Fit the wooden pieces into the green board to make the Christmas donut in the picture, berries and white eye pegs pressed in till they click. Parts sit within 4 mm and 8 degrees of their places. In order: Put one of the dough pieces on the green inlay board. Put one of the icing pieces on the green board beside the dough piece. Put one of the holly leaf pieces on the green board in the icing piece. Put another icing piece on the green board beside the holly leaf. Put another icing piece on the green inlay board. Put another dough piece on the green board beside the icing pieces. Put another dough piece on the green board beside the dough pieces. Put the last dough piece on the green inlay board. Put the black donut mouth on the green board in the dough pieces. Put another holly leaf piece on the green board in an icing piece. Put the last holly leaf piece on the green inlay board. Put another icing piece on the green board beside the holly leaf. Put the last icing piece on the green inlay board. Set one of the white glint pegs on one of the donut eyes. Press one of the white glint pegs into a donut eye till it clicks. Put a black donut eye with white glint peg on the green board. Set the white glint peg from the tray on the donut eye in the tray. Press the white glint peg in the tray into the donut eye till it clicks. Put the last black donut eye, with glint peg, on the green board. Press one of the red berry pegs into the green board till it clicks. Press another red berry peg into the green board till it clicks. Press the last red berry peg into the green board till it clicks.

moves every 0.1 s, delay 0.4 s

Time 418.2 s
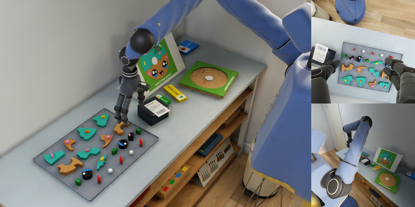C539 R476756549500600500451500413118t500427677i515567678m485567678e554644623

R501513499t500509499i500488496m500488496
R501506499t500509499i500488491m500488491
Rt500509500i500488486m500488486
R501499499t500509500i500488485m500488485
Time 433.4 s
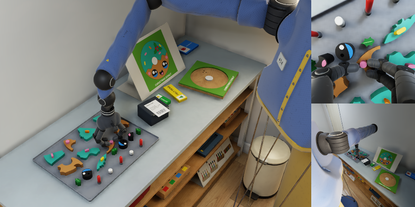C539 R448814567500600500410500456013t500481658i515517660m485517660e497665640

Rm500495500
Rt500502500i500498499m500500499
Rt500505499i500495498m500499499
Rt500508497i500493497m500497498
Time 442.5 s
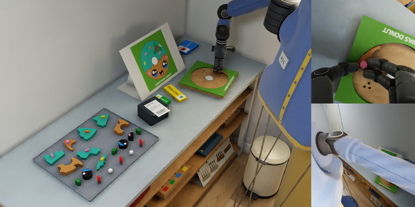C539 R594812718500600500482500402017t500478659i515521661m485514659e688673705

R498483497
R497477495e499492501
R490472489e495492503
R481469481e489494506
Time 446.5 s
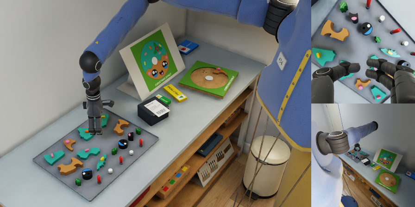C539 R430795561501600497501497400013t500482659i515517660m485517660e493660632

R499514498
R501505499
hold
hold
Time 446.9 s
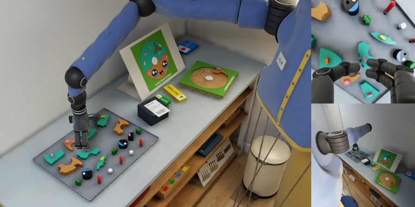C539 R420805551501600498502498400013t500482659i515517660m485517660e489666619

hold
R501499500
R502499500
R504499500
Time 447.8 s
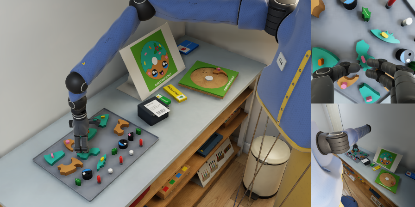C539 R420808551500600497502497400013t500482659i515517660m485517660e489667620

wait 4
R502498499
hold
hold
R501498499
hold
hold
hold
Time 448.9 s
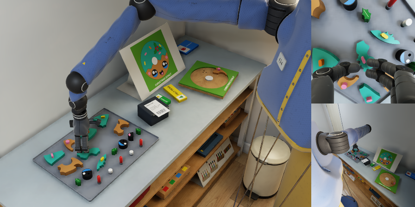C539 R421807551500600497502497400013t500482659i515517660m485517660e489667620

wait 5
R502503499
R503508500
R503510500
R501508499
R501507499
R501507499
hold
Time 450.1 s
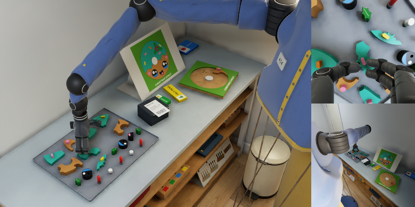C539 R421811551500600498502498400013t500482659i515517660m485517660e489669619

hold
R501498500
Rt500505500i500495501m500495500
hold
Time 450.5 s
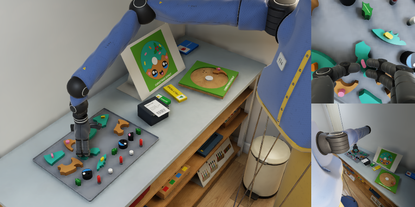C539 R421814551500600497502497400013t500482659i515517660m485517660e489672618

Rt500505500i500495500m500494500
Rt500504500i500494500m500494500
Rt500504500i500494500m500494500
Rt500499499i500499499m500499499
Rt500501498i500498498m500499499
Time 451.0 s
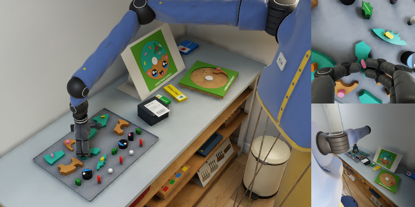C539 R421814551500600497502497400005t500486659i515514661m485513661e489672618

Rt500504496i500496496m500498497
Rt500506496i500495497m500497497
Rm500497498
R502496499t500506497i500494497m500497499
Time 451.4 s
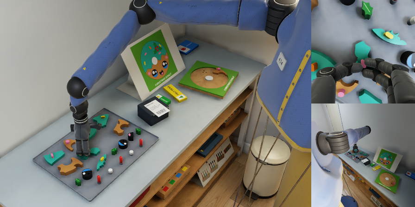C539 R421814551500600497502497400001t500487659i515511661m485508660e489672618

R502493499m500498500
R501490500t500506497i500493497
R501487500
R501485499
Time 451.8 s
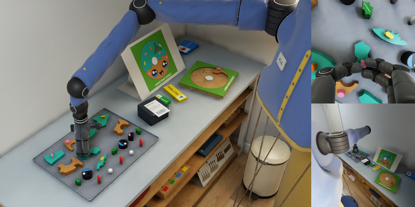C539 R421814551500600497502497400000t500487658i515512660m485506657e489672619

R501485499e498493497
R501489499
R501494499
Rt500506497i500492496m500499500
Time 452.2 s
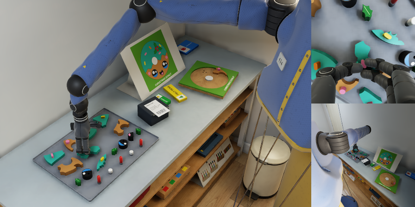C539 R421810551500600497502497400000t500488658i515512661m485504657e489669620

hold
hold
R502490500
R504482502
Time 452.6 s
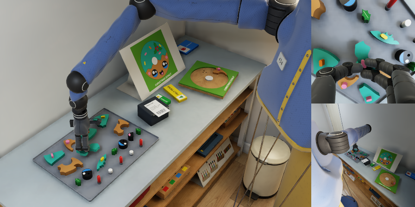C539 R421807551500600497502497400000t500488658i515512661m485504657e489667620

R509473507
R515469514
R524469524500498500500e511481534
R534474534500496499500
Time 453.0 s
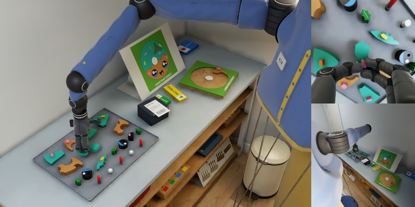C539 R421805551500600497502497400000t500488659i515512661m485504658e489665622

R541480542500495499500
R545486546500494499500e526488552
R547492547500493499500
R548495547500493499500
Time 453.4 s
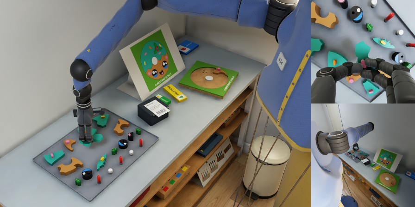C539 R429793559499600497504497400000t500488659i515512661m485504658e495657637

R549499547501494499500
R547498547501495499500e537501549
R547498547500495499500e539498546
R547499547500494499500i500491496m500499500
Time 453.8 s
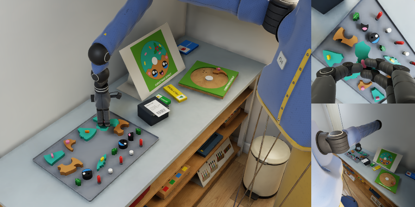C539 R447788578499600497513497401000t500488659i515512661m485504658e508653660

R547498547500494499500
R548500548500495499500
R547499547501495499500e552505542
R547498547501494499500e555507539
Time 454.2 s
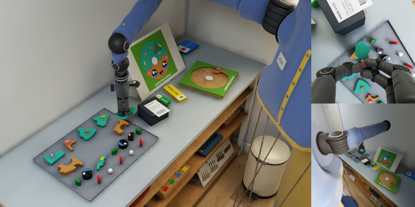C539 R467788598500600497521497402000t500488659i515512661m485504658e525652681

R546498546500494499500e560509538
R547499547500495499500e565513536
R547498548501495499500e569513533
R547499547501495500500
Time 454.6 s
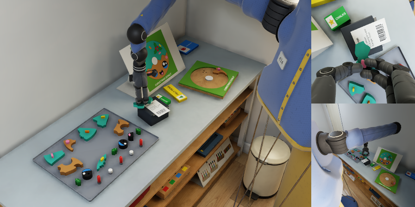C539 R487789618500600497529497404000t500488659i515512661m485503658e548655699

R546498545501495500500
R546499545501494499500
R545499545500494499500e576520515
R546499546501495500500
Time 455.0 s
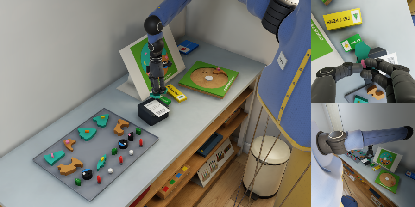C539 R506788638501600497536497407000t500488659i515512661m485503658e578661713

R547499547501495500500
R548499547501495500500e578514501
R547499547501494499500e574514497
R546498546501494499500e569511493
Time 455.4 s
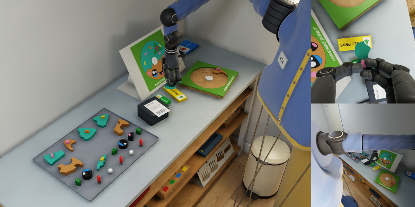C539 R525789657501600497544497410000t500488659i515512661m485503658e611669720

R546499546501495500500e566504490
R547500548501495500500e564500488
R546503547501494500500t500507496i500490495e558500486
R545506546501493500500e550499485
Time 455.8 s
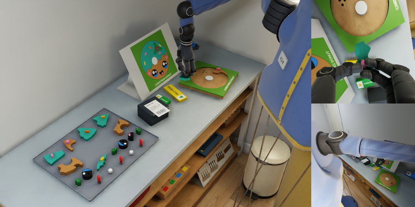C539 R545789677501600497551497414000t500488659i515512661m485503658e643675719

R541512542501494499500e541499487
R536516537501496500500e532501488
R527521527501498500500e516489495
R519523518501499500500e504484500
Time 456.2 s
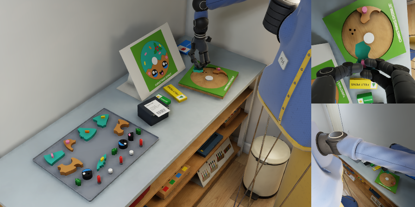C539 R565790697501600497558497419000t500488659i515512661m485503658e669675713

R509521509
R503515503
R500508500
hold
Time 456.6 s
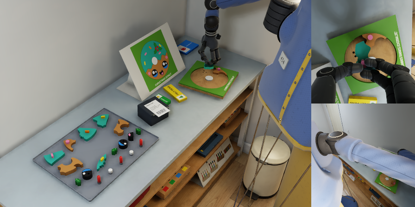C539 R579798712502600498563497422000t500488659i515512661m485503658e678671710

hold
hold
hold
hold
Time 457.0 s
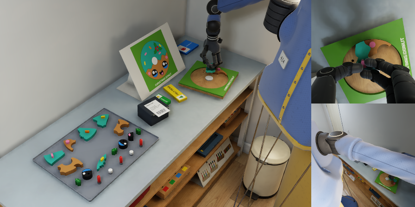C539 R581804714502600498563497422000t500488659i515512661m485503658e677671710

R499499499
R497499499
hold
hold
hold
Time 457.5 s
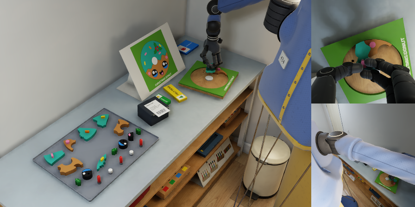C539 R581804714502600498563498422000t500488659i515512661m485503658e677671710

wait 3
R499503499
R499507499500499500500
R500508499
R500506498500499500500e496506501
R499504498e496506501
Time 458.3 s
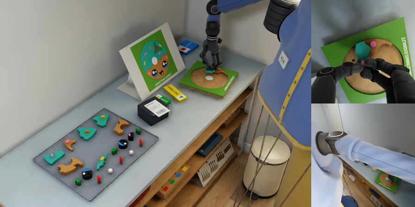C539 R580804714502600498563498422000t500488659i515512661m485503658e676671710

R499504498e496505501
R500504499e496504501
R500504499
R500502499
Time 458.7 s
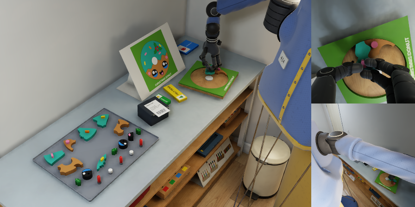C539 R580808714502600498564497423000t500488659i515512661m485503658e675673711

hold
hold
R500500498
R500501498
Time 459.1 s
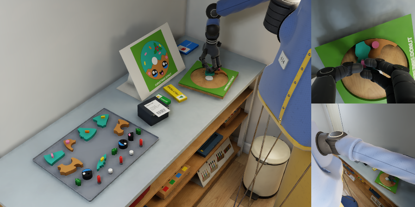C539 R580810714502600498564497423000t500488659i515512661m485503658e675674711

R500502498
R500503498
hold
hold
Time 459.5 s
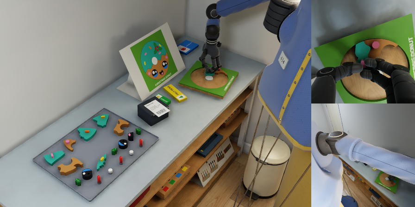C539 R580810714502600498564498423000t500488659i515512661m485503658e675673711

Rt500503498i500495497
Rt500501500i500499500
Rt500498500i500501500m500502500
Rt500497500i500503500m500503500
Rt500495500i500505500m500505500
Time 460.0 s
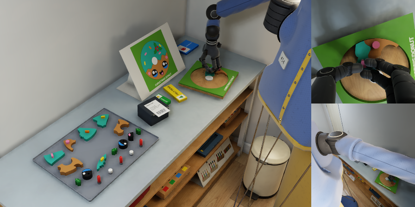C539 R581811714502600498564498423000t500488659i515512661m485503658e675674711

Rt500494500i500506500m500510501
Rt500496500i500503500m500510502
Ri500501499
Ri500499499m500504501
Rm500502501
R500496499
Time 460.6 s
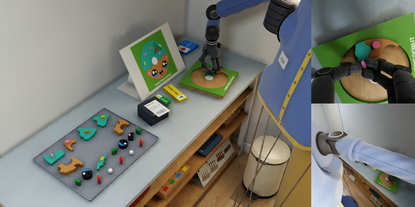C539 R580811714502600498564497423009t500482659i515517661m485510658e675674711

R500491499
R499484498m500501500e500497500
R497477496e500496500
R492473489e496494502
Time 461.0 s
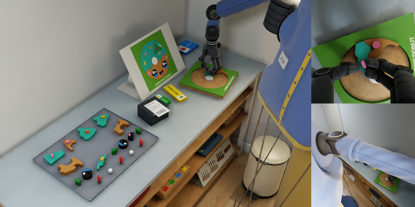C539 R580811714502600498564497423013t500481659i515517661m485516660e675674711

R485471479e488494505
R476474468t500499499i500501499m500502500e478497508
R467478458e466502511
R462484451t500499500e456501514
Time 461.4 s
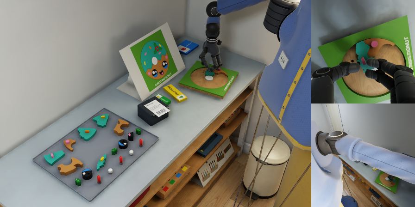C539 R580804713501600498564498423013t500481659i515517660m485517660e676671710

R459490447i500501500e448502515
R459494447e442502514
R459497447e438502512
R460498447500500500500e432501509
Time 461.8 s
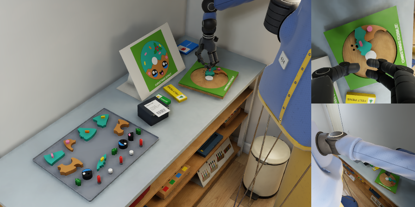C539 R569794699501600499564498423015t500481658i515518660m485518660e665670714

R460498446e429496507
R460498447e427494503
R460499446e423491499
R461499448e423489494
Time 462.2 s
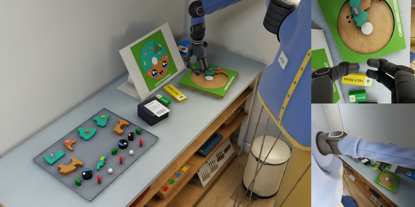C539 R551792677502600499564498423016t500480659i515518660m485519660e638670720

R462499448
R462497449
R463498450
R463498449
